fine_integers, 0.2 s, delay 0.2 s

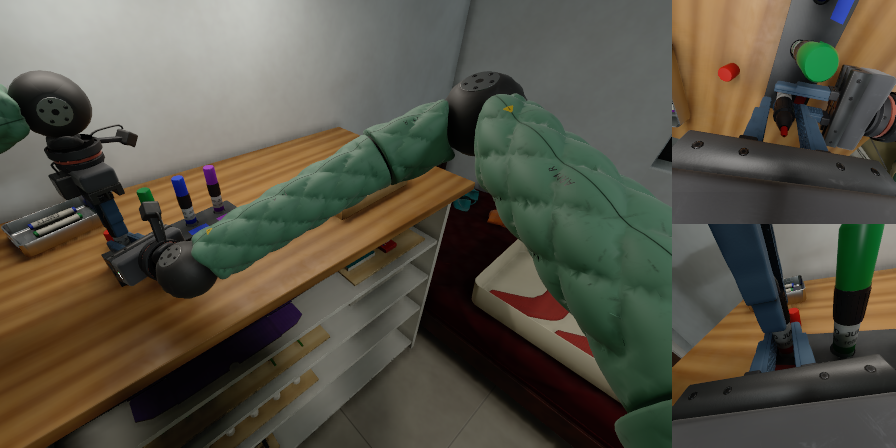R 607 399 57, 52 83 -17, 85 -53 0, 20. L 606 397 100, 0 0 -100, -61 -79 0, 34. Base. Camera 148 5 437, 80 -1 -59, -1 -100 0
60710,39922,5701,-17694,-9755,-14860,2042,60635,39741,9982,29709,-10168,-48,3442,0,0,0

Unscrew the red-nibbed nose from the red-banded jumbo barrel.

60727,39917,5695,-17684,-9753,-14873,51,60614,39737,10016,30711,-6576,71,42,-2,-5,4
